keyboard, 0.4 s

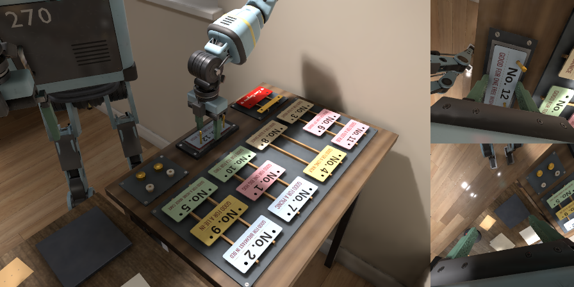R -358 372 461, 0 100 0, 95 0 32, 110. L -30 605 780, 1 100 0, 76 0 -65, 57. Base. Camera 627, -1 64 77, 100 2 0

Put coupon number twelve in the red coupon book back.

L> z15
